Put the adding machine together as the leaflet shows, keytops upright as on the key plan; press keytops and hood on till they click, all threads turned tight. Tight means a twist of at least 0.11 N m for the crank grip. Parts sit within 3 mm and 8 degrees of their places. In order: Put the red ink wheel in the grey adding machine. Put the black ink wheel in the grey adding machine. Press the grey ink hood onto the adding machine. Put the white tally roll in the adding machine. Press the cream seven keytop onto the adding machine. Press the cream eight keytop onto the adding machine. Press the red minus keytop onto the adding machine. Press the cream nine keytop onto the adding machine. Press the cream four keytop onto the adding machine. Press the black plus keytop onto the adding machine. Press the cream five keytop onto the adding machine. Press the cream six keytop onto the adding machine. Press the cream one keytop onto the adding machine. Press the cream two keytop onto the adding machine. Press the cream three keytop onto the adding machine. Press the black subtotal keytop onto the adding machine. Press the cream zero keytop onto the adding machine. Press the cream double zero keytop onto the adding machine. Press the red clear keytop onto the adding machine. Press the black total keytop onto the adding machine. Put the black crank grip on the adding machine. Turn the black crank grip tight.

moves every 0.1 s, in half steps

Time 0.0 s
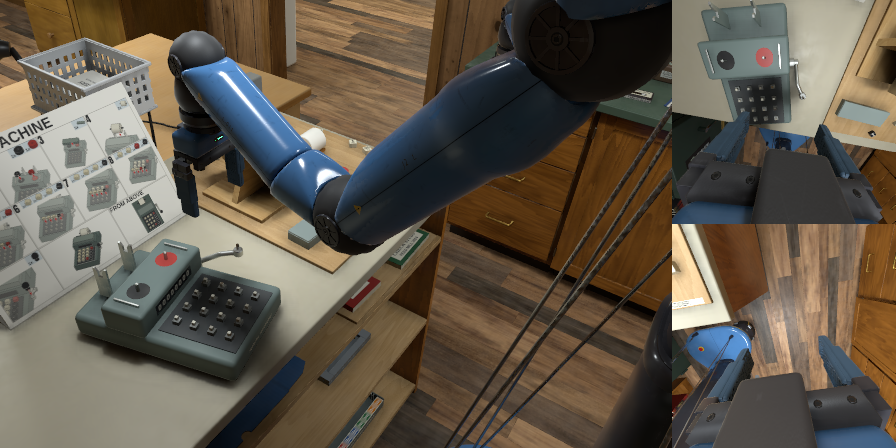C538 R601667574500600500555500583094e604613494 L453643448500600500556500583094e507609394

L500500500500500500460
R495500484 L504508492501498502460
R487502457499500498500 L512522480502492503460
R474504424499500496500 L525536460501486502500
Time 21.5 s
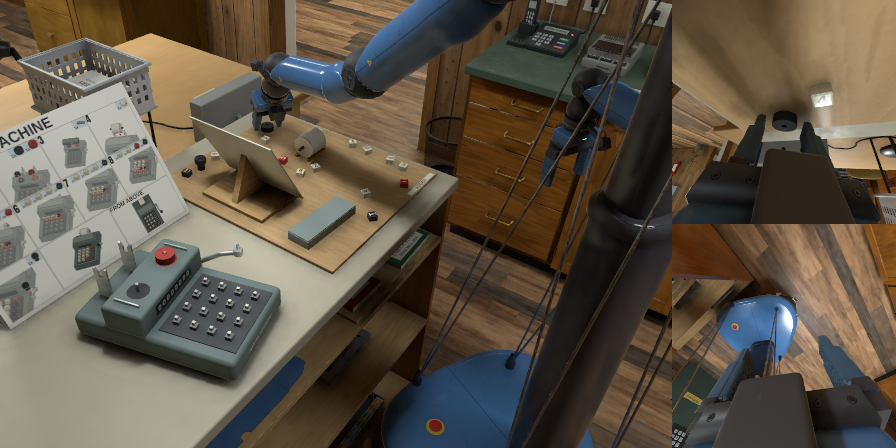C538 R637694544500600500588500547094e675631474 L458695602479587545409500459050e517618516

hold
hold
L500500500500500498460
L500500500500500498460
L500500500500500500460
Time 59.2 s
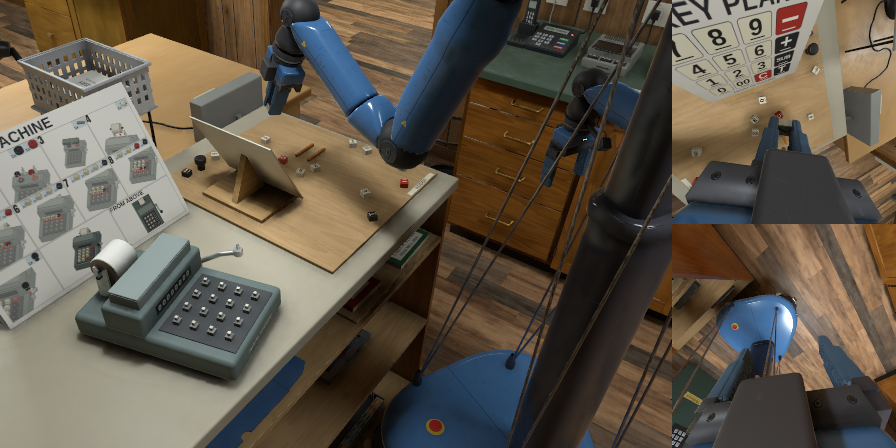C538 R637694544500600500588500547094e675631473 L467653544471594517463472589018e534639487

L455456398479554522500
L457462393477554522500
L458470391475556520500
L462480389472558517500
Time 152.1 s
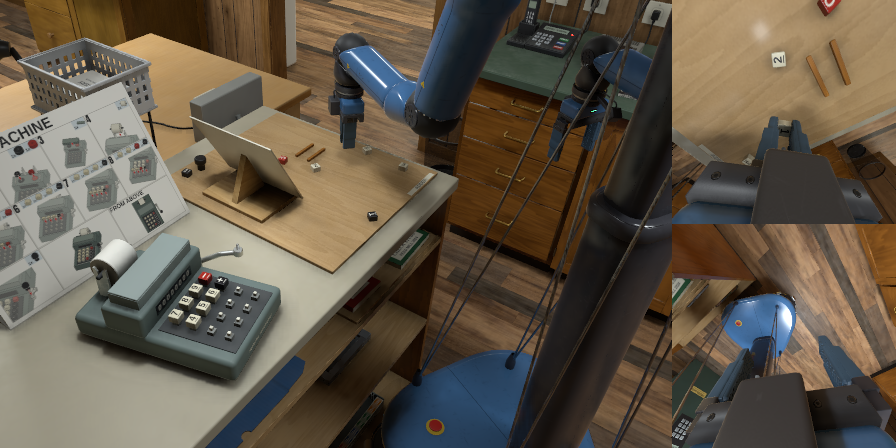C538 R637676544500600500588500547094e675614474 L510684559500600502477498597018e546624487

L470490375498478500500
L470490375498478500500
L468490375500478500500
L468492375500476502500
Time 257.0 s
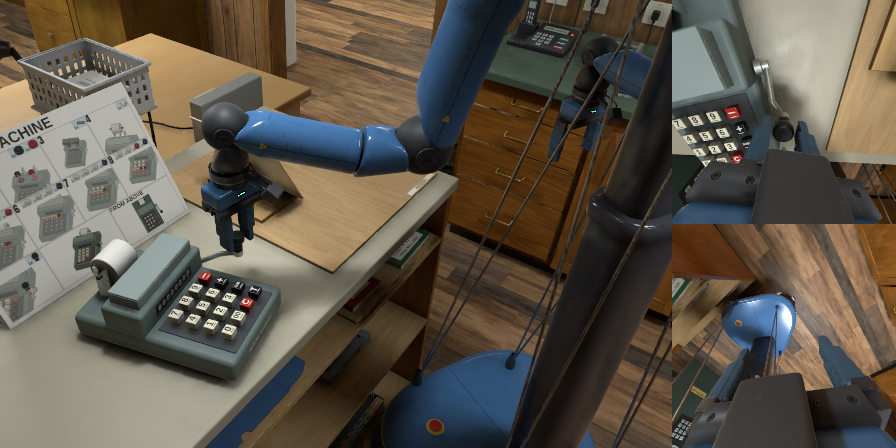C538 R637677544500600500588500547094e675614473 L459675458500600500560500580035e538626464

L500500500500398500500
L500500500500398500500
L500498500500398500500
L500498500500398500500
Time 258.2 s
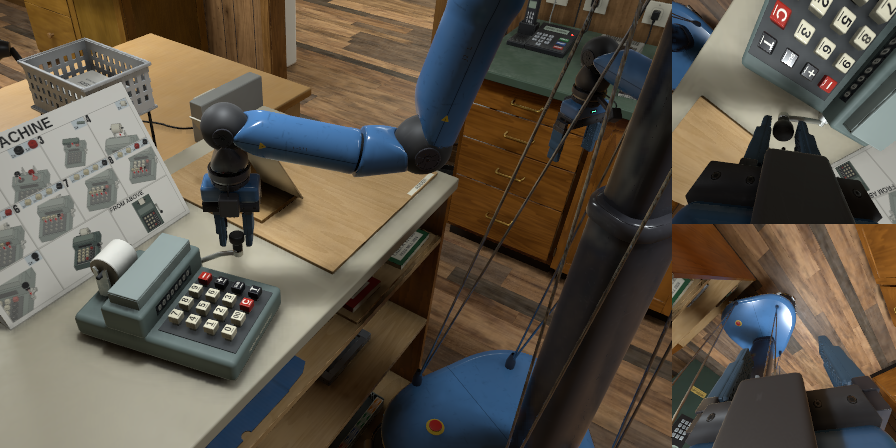C538 R637677544500600500588500547094e675614474 L459675458500600500401501488035e538625464

L500500500500398500500
L500500500500406500465
L500500500500442500500
hold
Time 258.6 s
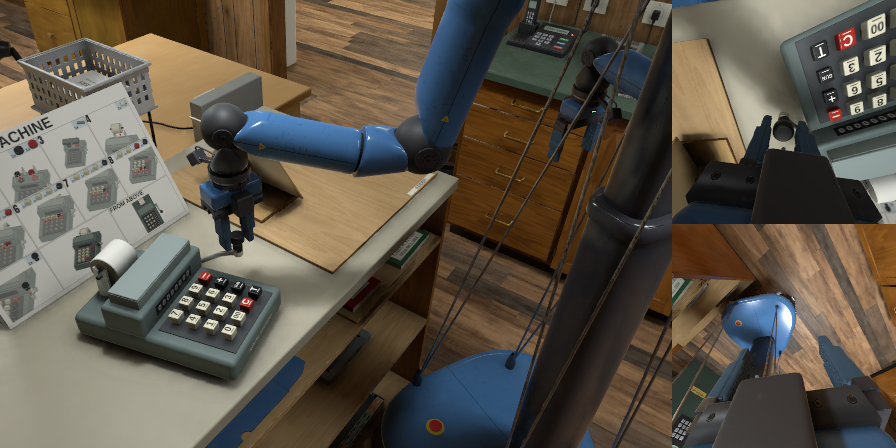C538 R637677544500600500588500547094e675614474 L459675458500600500422501438032e538625464

L500500500498498500500
hold
L500498498500500500500
L500498498500506502500
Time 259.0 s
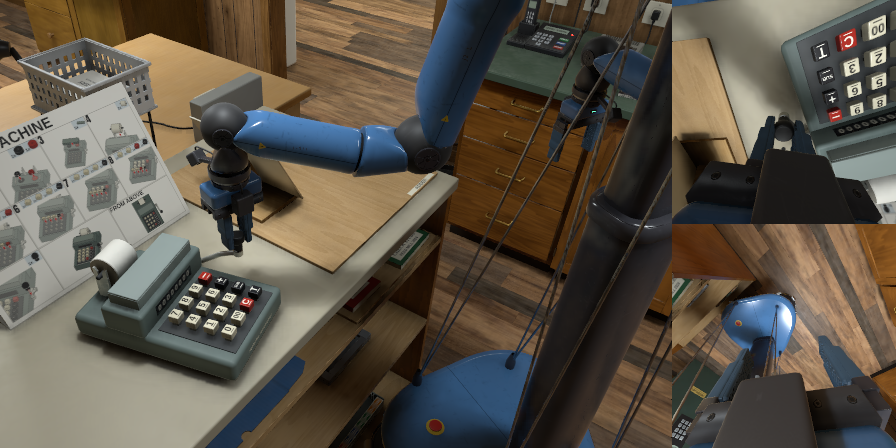C538 R637677544500600500588500547094e675614473 L459675458500600500422500438026e538625464

L500500500500544502500
L500500500500584500500
L500500498500600500500
L500500498500602500500
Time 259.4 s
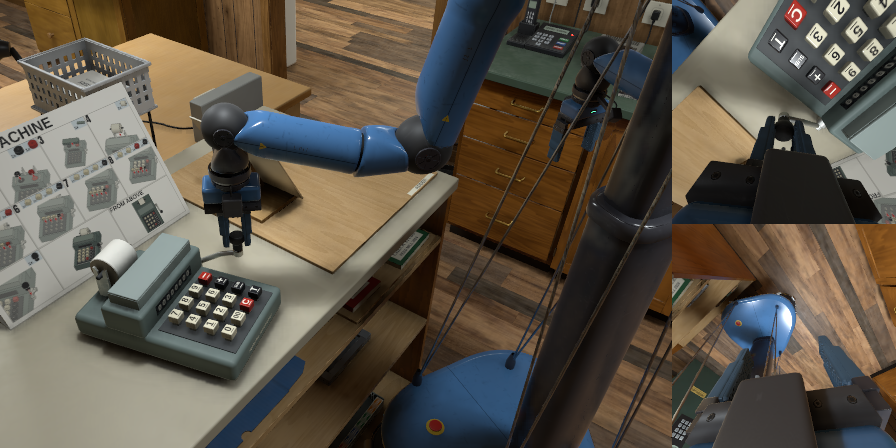C538 R637677544500600500588500547094e675614473 L459675458500600500400500495026e538625464

L500500498500602500500
L500500498500604500500
L500500498500604500500
L500500498500604500500
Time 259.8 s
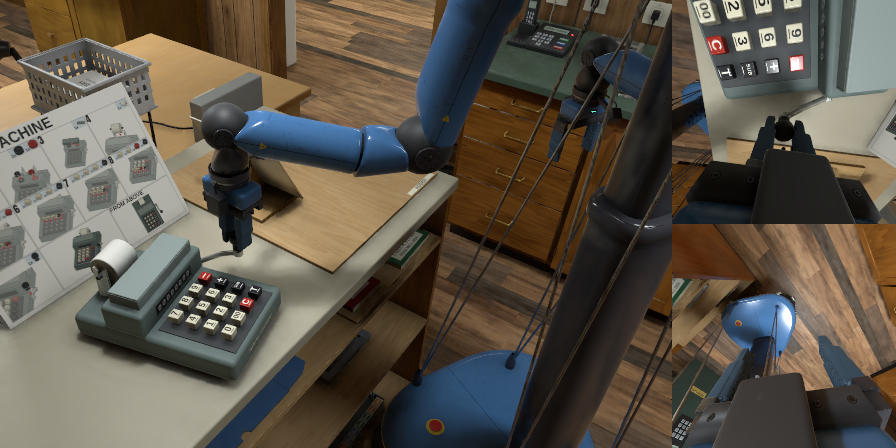C538 R637677544500600500588500547094e675614474 L459675458500600500426500568026e538626464

L498500498500604500500
L498500500500602500500
L498500500500602502500
L498500498500604500500
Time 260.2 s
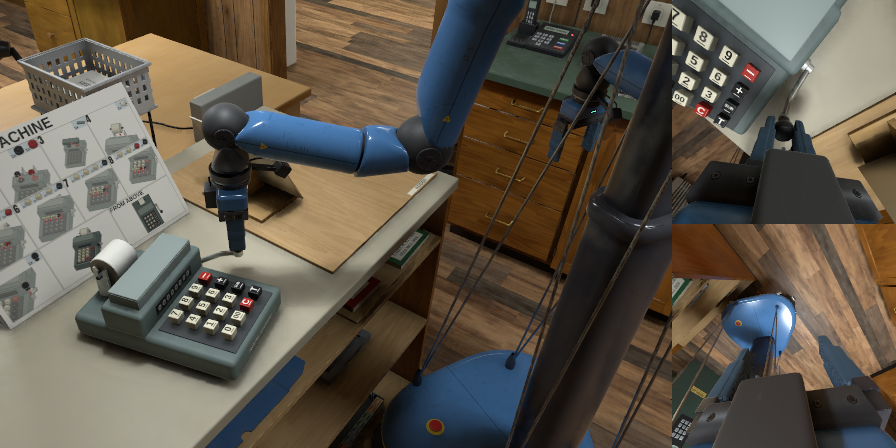C538 R637677544500600500588500547094e675614474 L459675458500600500496500600026e538626464

L498500498500604500500
L498500500500604500500
L498500500500604500500
L498500500502604500500
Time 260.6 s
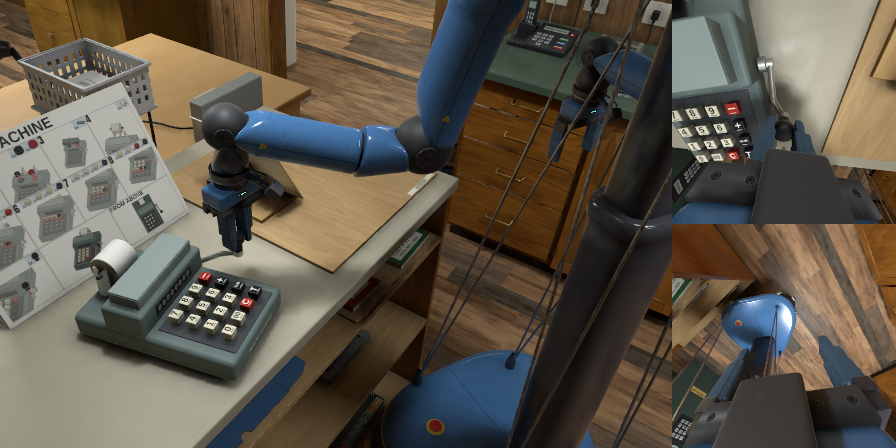C538 R637677544500600500588500547094e675614474 L459675458500600500569500572026e538626464

L498500500502602500500
L498500500500602500500
L498500500500604500500
L500500500502604500500
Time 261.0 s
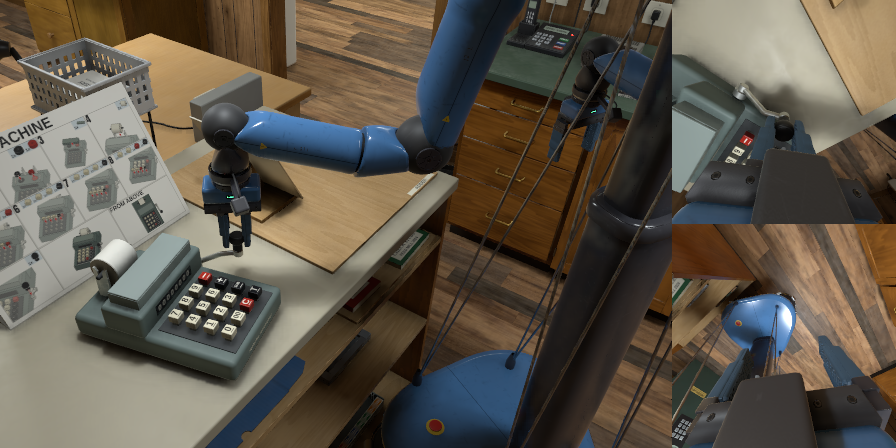C538 R637677544500600500588500547094e675614474 L459675458500600500600500502026e538626464

L500500500500602500500
L500500500500602500500
L500500502500604500500
L500500500500600500500
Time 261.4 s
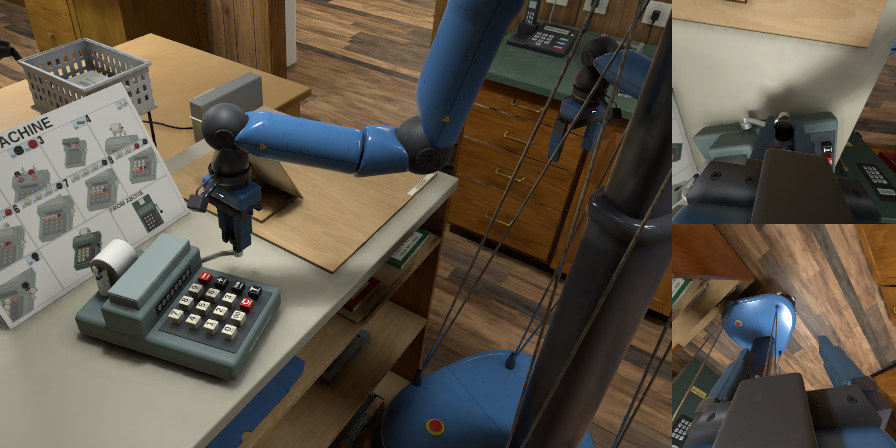C538 R637677544500600500588500547094e675614474 L459675458500600500572500431026e538626464

L500500500500582500500
L500500500500560500500
L500500500500534500500
hold
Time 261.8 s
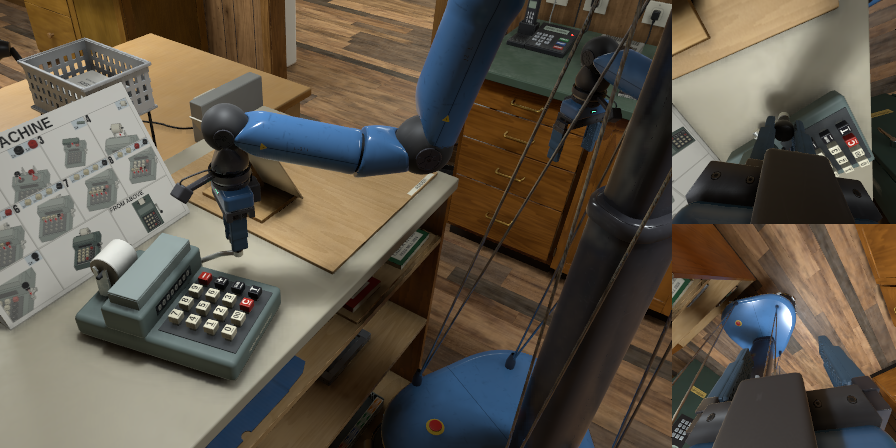C538 R637677544500600500588500547094e675614474 L459675458500600500541500409026e538626464

hold
L500498500500500500510
L500498500500500500509
hold
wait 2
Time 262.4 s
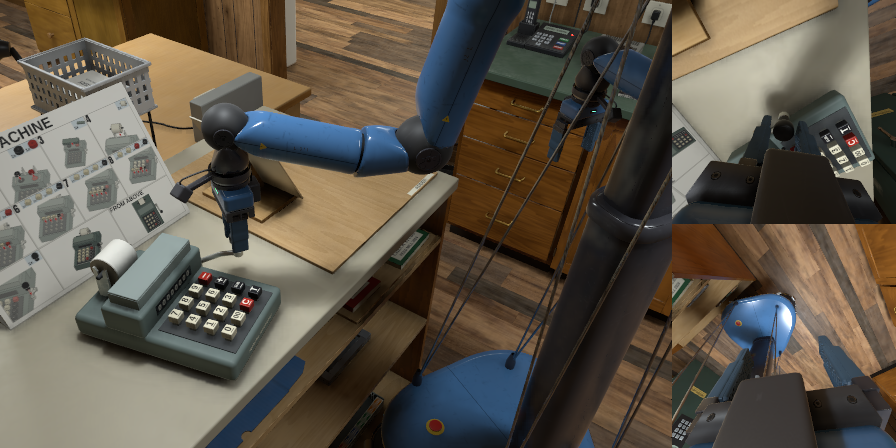C538 R637677544500600500588500547094e675614474 L459675458500600500541500409035e538626464

hold
L500500500500492500500
L500500500500454500500
L500500500500414500500
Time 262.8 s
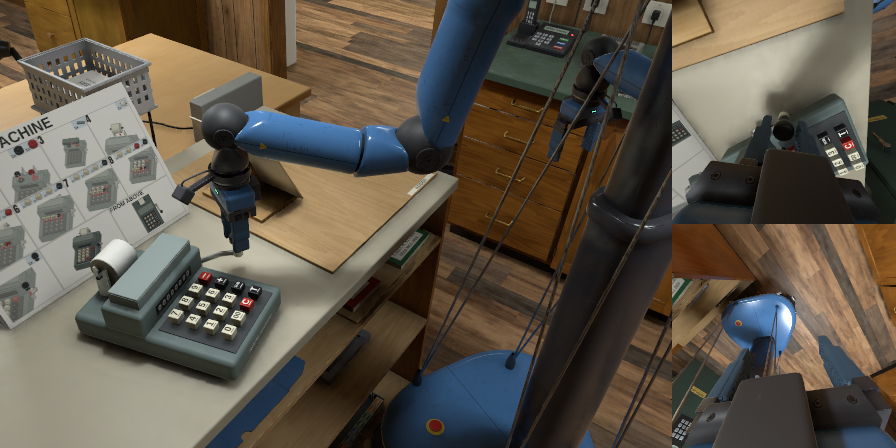C538 R637677544500600500588500547094e675614473 L459675458500600500554500416035e538626464

L500500500500396500500
L502500500500392500500
L502500500500392500500
L500500500500392500500
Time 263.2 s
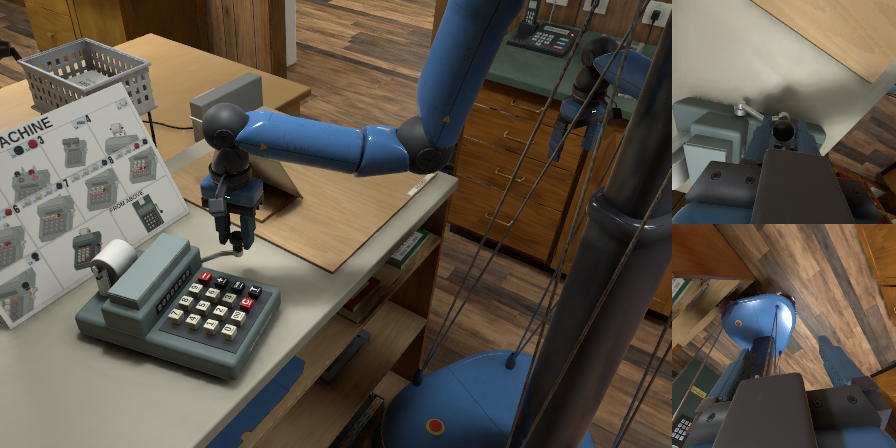C538 R637677544500600500588500547094e675614474 L459675458500600500598500482035e538626464

L500500500500392500500
L500500500500392500500
L500500500500392500500
L500498500500392500500
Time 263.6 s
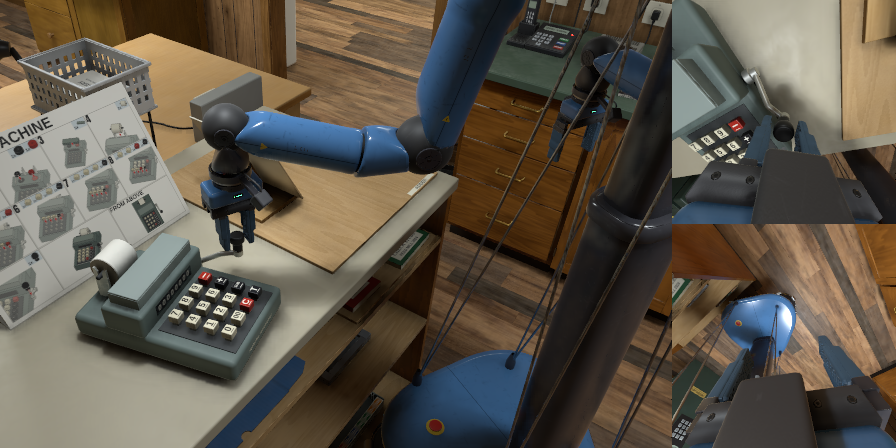C538 R637677544500600500588500547094e675614474 L459675458500600500580500560035e538626464

L500498500502392500500
L500500500502392500500
L500500500500392500500
L500500500500392500500
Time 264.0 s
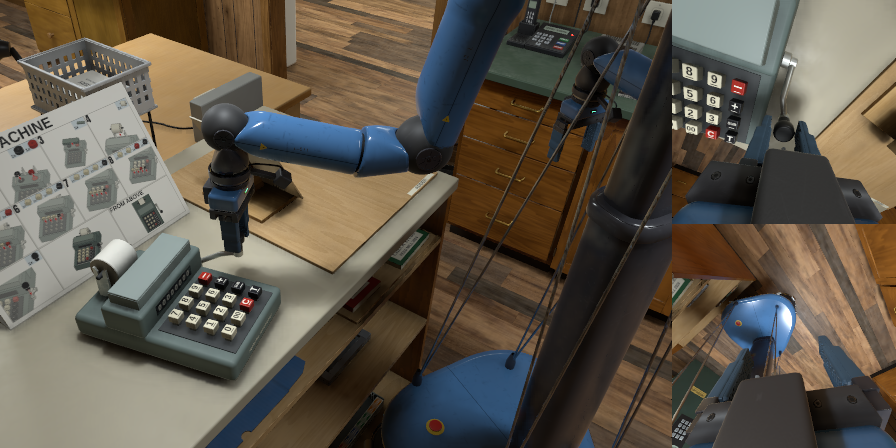C538 R637677544500600500588500547094e675614474 L459675458500600500510500600035e538626464

L500500500500394500500
L500500500500394500500
L500498500500392500500
L500498500500392500500
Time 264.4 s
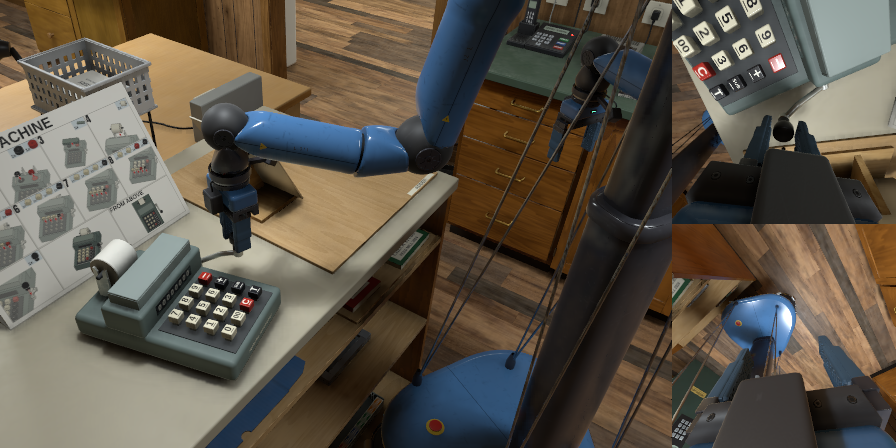C538 R637677544500600500588500547094e675614474 L459675458500600500434500575035e538626464

L500500500500392500500
L500500500500392500500
L500500500500392500500
L500500500500392500500
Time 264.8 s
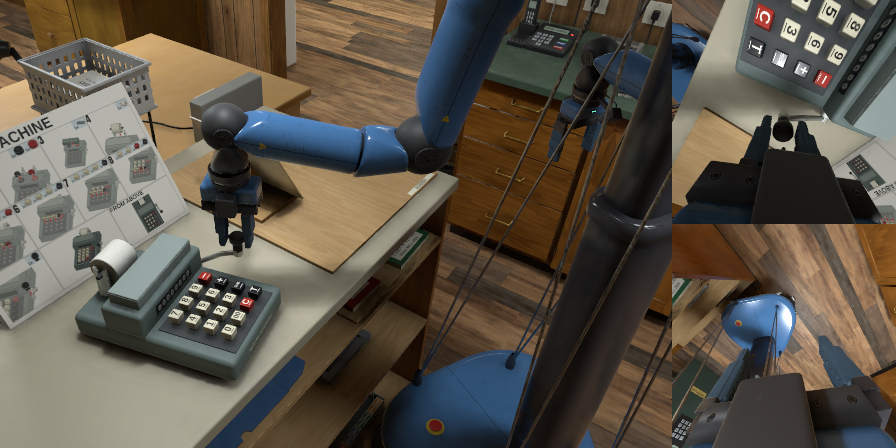C538 R637677544500600500588500547094e675614474 L459675458500600500400500501035e538626464

L500500500500392500500
L500498500500400500465
L500498500500438500500
hold
